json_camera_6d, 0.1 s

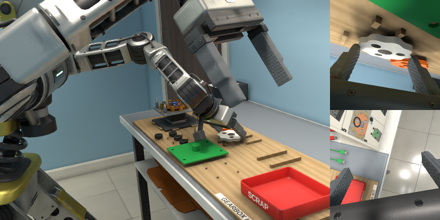R 115 -32 410, 47 87 -15, -68 25 -69, 110. L 193 61 992, 60 50 63, -66 -15 74, 76. Base. Camera 378, -8 -96 -27
{"right": {"position": [0.115, -0.032, 0.410], "rotation": [0.561, -0.427, -0.709, -0.680, 0.251, -0.689], "gripper": 0.110}, "left": {"position": [0.193, 0.061, 0.992], "rotation": [-0.460, 0.855, -0.240, -0.658, -0.146, 0.739], "gripper": 0.076}, "base": [0.000, 0.000, 0.000]}

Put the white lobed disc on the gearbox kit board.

{"right": {"position": [0.115, -0.032, 0.410], "rotation": [0.563, -0.426, -0.708, -0.679, 0.251, -0.690], "gripper": 0.110}, "left": {"position": [0.195, 0.061, 0.992], "rotation": [-0.460, 0.855, -0.240, -0.657, -0.146, 0.739], "gripper": 0.066}, "base": [0.000, 0.000, 0.000]}
